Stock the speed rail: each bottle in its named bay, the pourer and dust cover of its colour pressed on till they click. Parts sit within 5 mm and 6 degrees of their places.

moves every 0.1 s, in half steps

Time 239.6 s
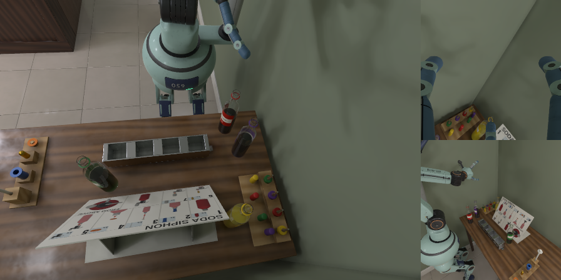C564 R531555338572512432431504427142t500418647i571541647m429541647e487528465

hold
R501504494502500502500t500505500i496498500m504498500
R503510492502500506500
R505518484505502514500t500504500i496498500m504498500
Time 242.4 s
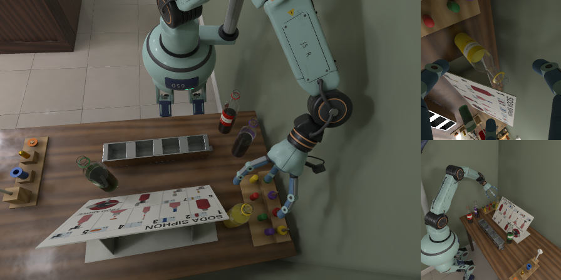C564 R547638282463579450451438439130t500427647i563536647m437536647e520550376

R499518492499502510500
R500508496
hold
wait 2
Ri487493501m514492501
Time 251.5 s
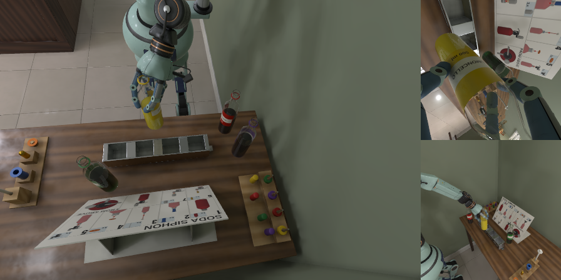C564 R465634342468578447461438432052t500432645i514510650m487510650e465528438

R506512474500498500500
R507518459
R511526447502498500500
R512528441502496498500
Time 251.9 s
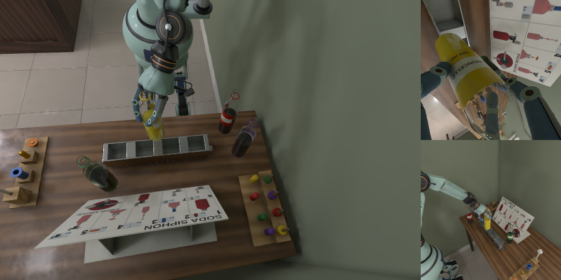C564 R467640331469579447462438431052t500432645i514510650m487510650e467532429

R511526445
R507520455500498500500
R506512472500498500500i461479469m538477467
R505506484
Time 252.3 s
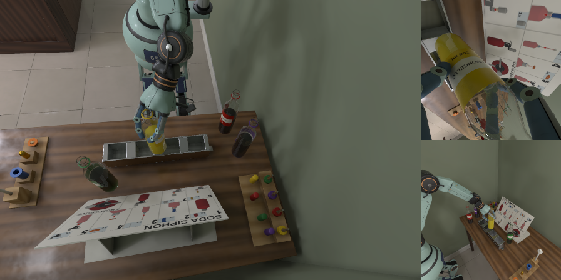C564 R469645322470579446463439430052t500432645i514510650m487510650e470538420

hold
R500498500
hold
hold
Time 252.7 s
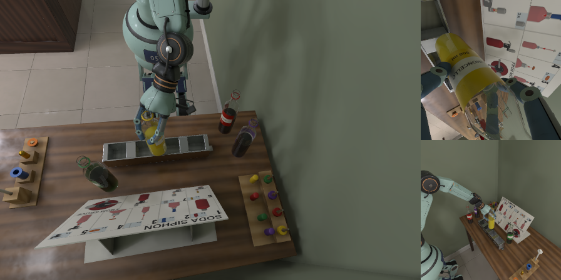C564 R469645322470579446463438431052t500432645i514510650m488510650e470538419

R494498504
R484500507498498500500
R467504512496500500500
R455506519496500500500
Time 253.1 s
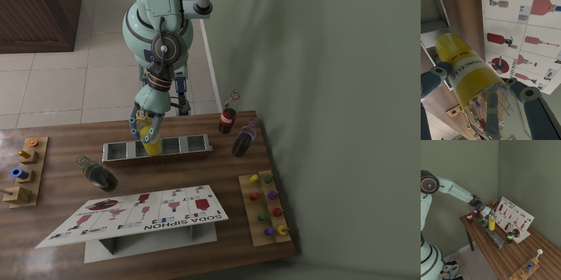C564 R464646323470578444463437432052t500432645i514510650m488510650e468538420

R453508519496500500500
R457512517496500500500
R471518514
R487522509
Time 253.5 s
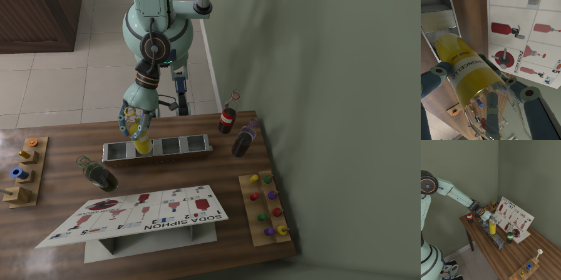C564 R456649326470576442463435433052t500432645i514510650m488510650e465537421

R494524504
R498524502
R500520502
R500516502
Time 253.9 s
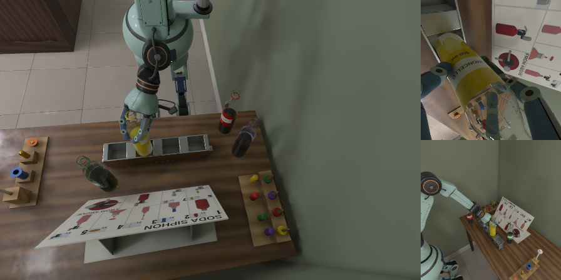C564 R455655327470576443463435433052t500432645i514510650m488510650e466539417

hold
hold
hold
R500506502500500500500
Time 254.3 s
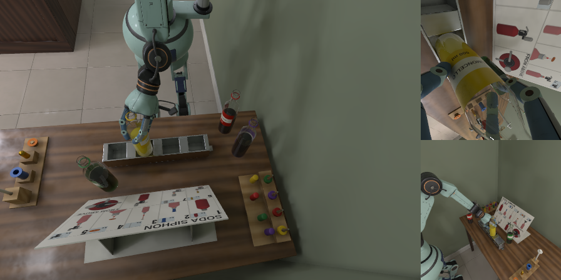C564 R455656327470576442463435433052t500432645i514510650m488510650e466540417

R500516502
R502532502
R502542502
R500538500
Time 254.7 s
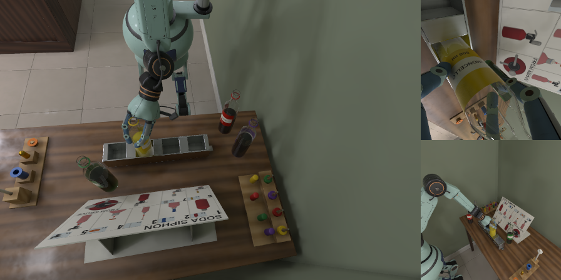C564 R456664327470576442464435433052t500432645i514510650m488510650e467543412

R500530502
R500524502
R500516502
R500506502
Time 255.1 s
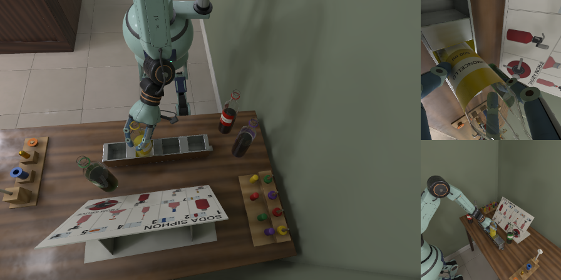C564 R455668327470576442463435433051t500433645i514511650m488511650e467547408

hold
hold
hold
Rt500490499i497498497m504497496
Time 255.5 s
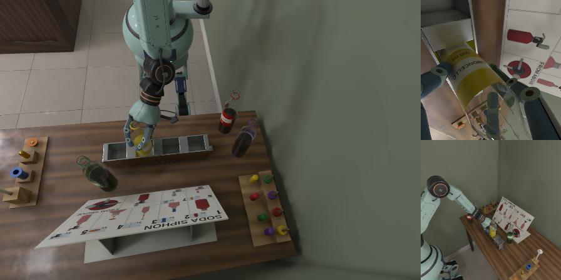C564 R456668327470576442463435433052t500433645i514511650m488511650e467547408

Rt500488498i507504499m493504499
Rt500487497
Rt500489497i507505499m493504499
R500502500t500495500i510506501m490505501
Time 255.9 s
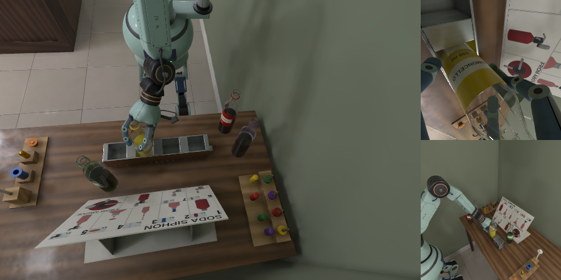C564 R456669327470576442463435433073t500417642i521516648m481515648e467547408

Rt500501503i510504500m490503500
R500502498t500505503i510503499m490503499
Rt500506502i509502498m491502498
Rt500504502i509504499m491504499
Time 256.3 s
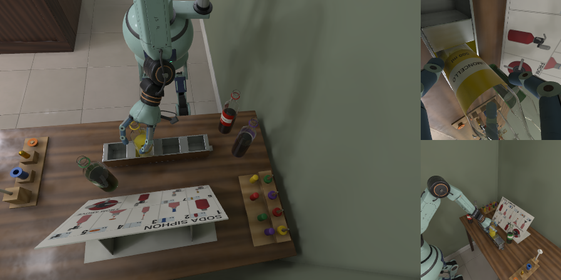C564 R456669327470576442463435433086t500422645i533520648m469519648e467547408

Rt500503501i507503499m491504499
hold
hold
R500490500
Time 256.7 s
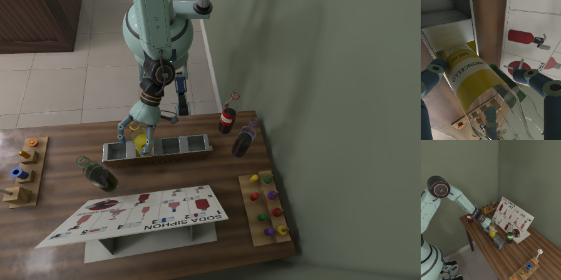C564 R456669327470576443463435433093t500424646i538522647m462522647e467547408

R500478502
R500460506
R503444508
R507430514
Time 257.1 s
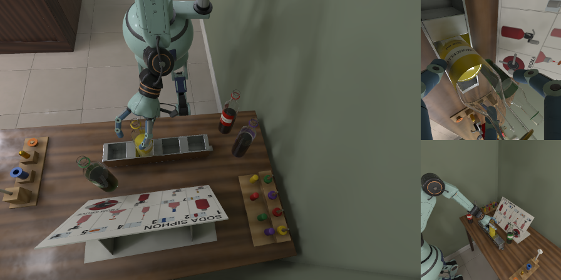C564 R456659328470576442464435433094t500424646i538522647m461522647e466542414

R513422523
R516420531i501500500
R516422533
R512436527
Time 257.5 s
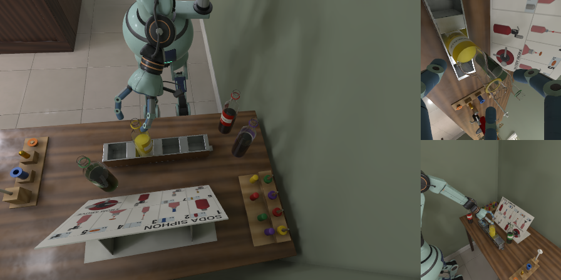C564 R459643334470576442464435433094t500424646i539522647m461522647e465532429

R501452518500500502500
R480466501502500502500
R457480485504502502500
R436492470504502504500
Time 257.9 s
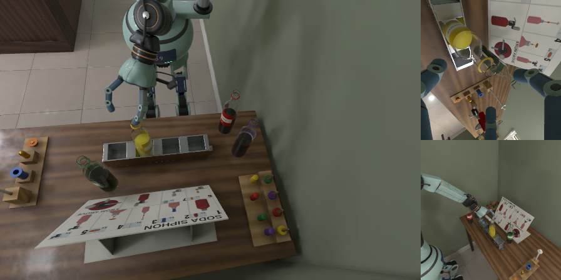C564 R453635334469577444464436432094t500424646i539522647m461522647e463529435

R425500457
R424506443502502502500
R434510434500504500500
R458512433498508498500
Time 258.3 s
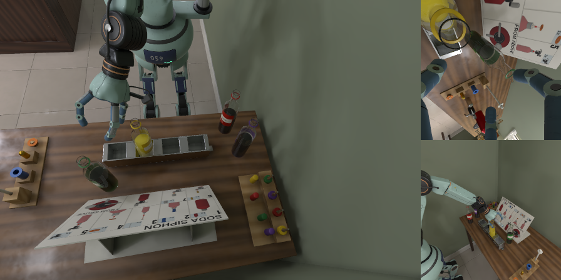C564 R439636323468577445463436432094t500424646i539522647m461522647e460534426

R478514439498510498500
R493512456498510498500
R498508472
R499502488500502500500
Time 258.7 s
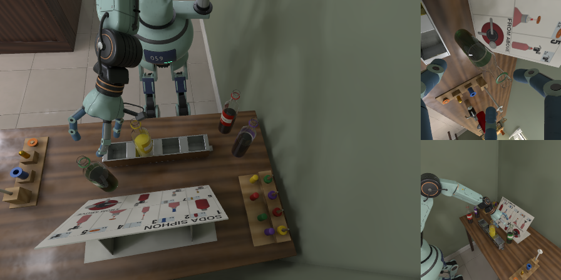C564 R436639313465577447458436435094t500424646i539522647m461522647e459539417

R500500498500502500500
hold
hold
R498508496
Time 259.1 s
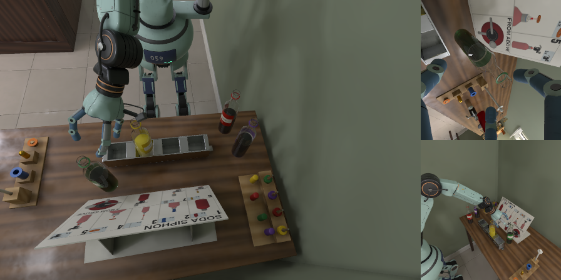C564 R436639312465577447457436436094t500424646i539522647m461522647e459539416

R496518492
R493532484
R489548479
R484562475
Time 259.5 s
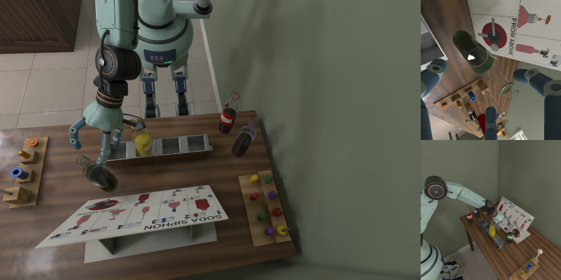C564 R434646309465577447457437435094t500424646i539522647m461522647e458544411

R482568471
R482562471
R484552473
R487540477
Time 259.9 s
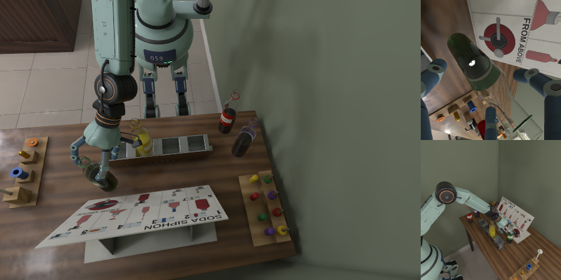C564 R430661302465577447457437435094t500424646i539522647m461522647e457553401

R487534481
R487530481
R487528481
R489524483
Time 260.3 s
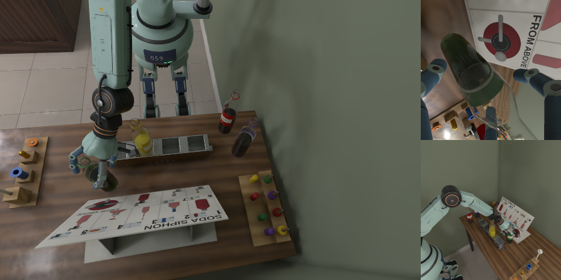C564 R428667299465577447457437435094t500424646i539522647m461522647e455559396

R493516486
R496506494
hold
R500502500
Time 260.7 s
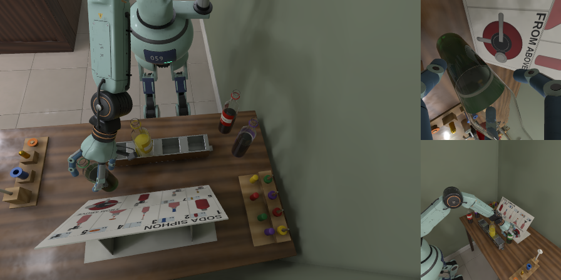C564 R427669297465577447457436436094t500424646i539522647m461522647e454561395

hold
hold
hold
Rt500508501i490495501m510494501
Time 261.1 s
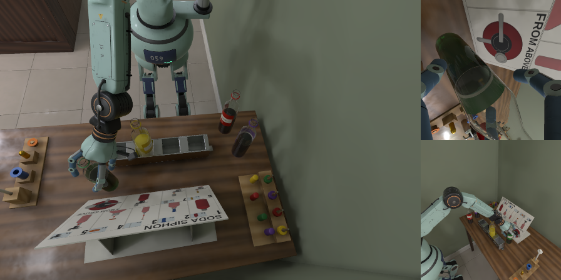C564 R427669297465577447458436436093t500425646i539522647m462522647e454562394

Ri493497503m506496503
Ri493497503m506496503
Rt500502500i493496502m507496502
Rt500499500i492495501m508496501
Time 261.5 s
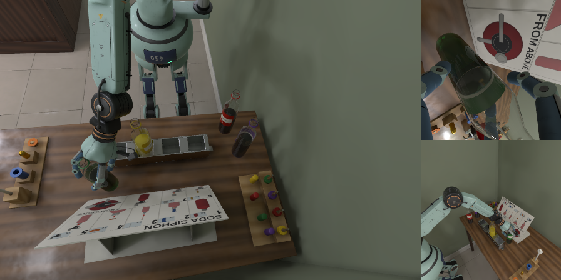C564 R427669297465577447458436436076t500430647i529517650m471517650e454562394

Rt500498500i491495500m509495500
Rt500497500i490494500m510495500
Ri490494499m510494499
Rt500502500i489493498m511494498
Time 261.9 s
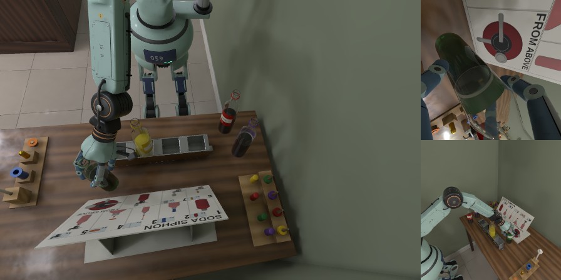C564 R427669297465577447458436436061t500427646i518511650m482511650e454562394

Rt500504501i488493497m511493497
Rt500505500i487492495m512493496
Ri487492494m512493495
R500498500t500516501i487492494m513493494
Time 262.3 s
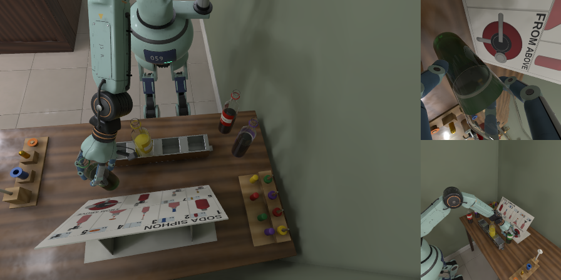C564 R427669297465577447458436436056t500427646i516509650m484509650e454561394

R500490500t500528501i475486485m524486485
R500478500500498500500t500538499i465480474m535480474
R502466502500496500500t500540497i461477468m538477468
R506456504500492500500t500538498
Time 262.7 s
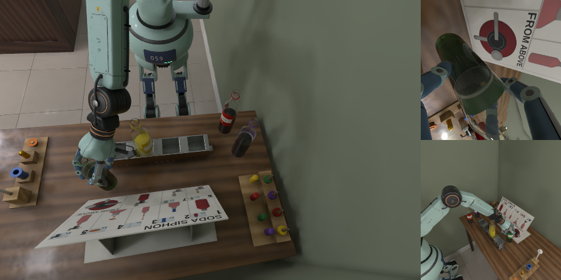C564 R427664297466577446459436435052t500432645i514510650m486510650e454559396

R520440505500484500500
R537430508502476500500i463476469m536476469
R557424506502472500500
R568424506502470500500
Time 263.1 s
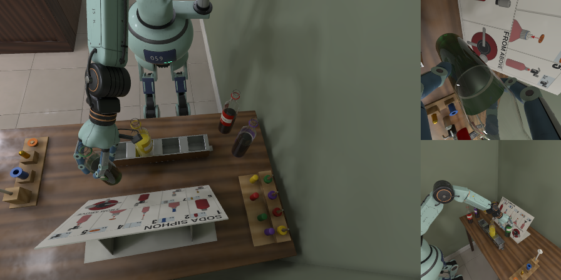C564 R437649298476577441472437428052t500432645i514510650m486510650e456550404

R576428505502468498500
R578434505502464498500
R579444509500462500500
R575456515500462500500
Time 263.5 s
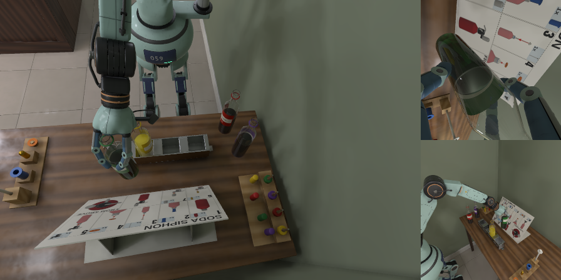C564 R454636299492577437492437423052t500432645i514510650m486510650e459543412

R572468524502464500500
R570478530502462500500
R565492538502462500500
R561504548502462500500
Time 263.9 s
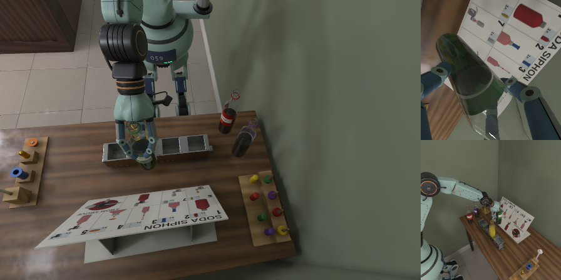C564 R469633306510578438514437423052t500432645i514510650m486510650e461538418

R556518557502462500500
R548526563502464498500
R538538570502462498500
R529544572502462500500
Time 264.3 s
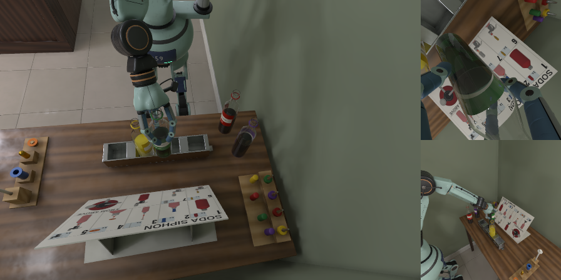C564 R480640320527578443534437430052t500432645i514510650m486510650e461535423

R518542565502468500500
R513536553502474500500
R508526538502482500500
R506516526502488502500
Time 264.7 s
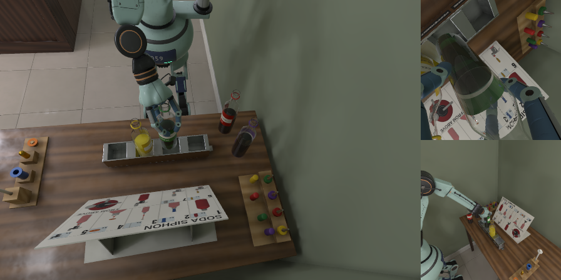C564 R483647330536578449546438436052t500432645i514510650m486510650e460535423

R503506512
R500502506500498500500
hold
hold
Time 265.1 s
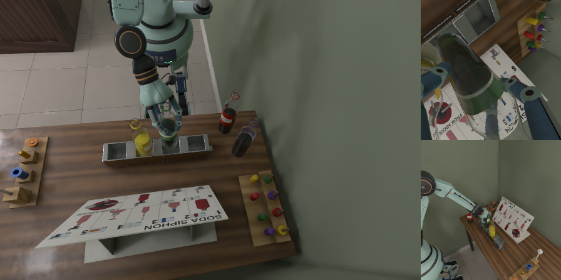C564 R483648331537578450547438437052t500432645i514510650m486510650e460535423

R500498500500500498500
R500502498498500496500
R500510498
R500516498498500498500
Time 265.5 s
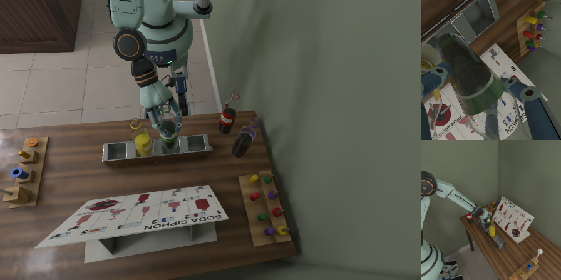C564 R483650330538577449546436438052t500432645i514510650m486510650e460536421

R500520500
R500522500
R500520502
R500516502
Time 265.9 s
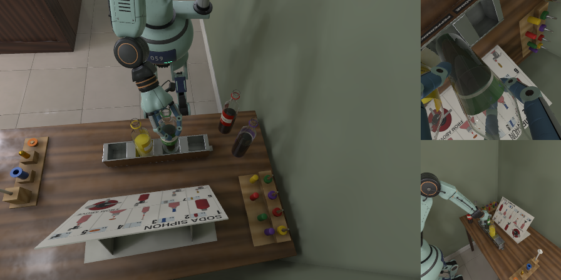C564 R483655330539576448545435439052t500432645i514510650m486510650e460538418

R500508502
hold
hold
R500506502
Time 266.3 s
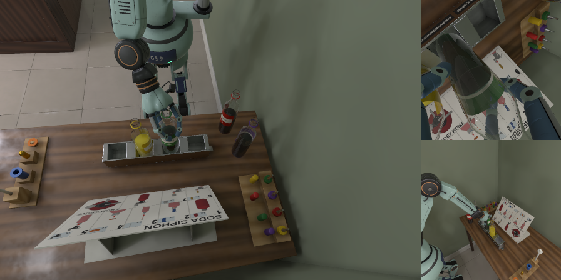C564 R483656330539576448545435439052t500432645i514510650m486510650e460539417

R500516502
R498530502
R498540502
R498540502
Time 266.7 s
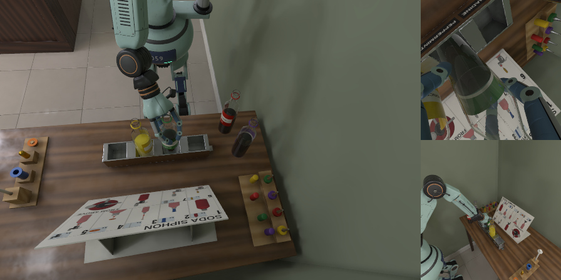C564 R483663330539576448545435439052t500432645i514510650m486510650e460542412

R500532502
R500522502
R500516502
hold
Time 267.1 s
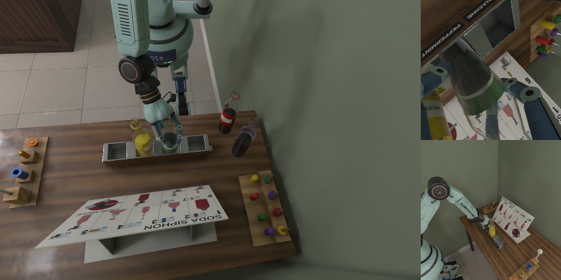C564 R483668330539576448545435439052t500433645i514510650m486510650e460546408

R500502502
hold
hold
Rt500510502i479487487m521485487
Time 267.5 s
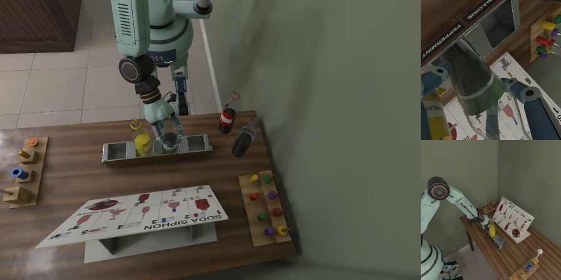C564 R483668330539576448545435439052t500433645i514511650m486511650e460546408

Rt500491499i508505500m492505500
Rt500490498i507504499m493504499
Rt500489498i507504499m494504499
Rt500492499i509505500m491505500
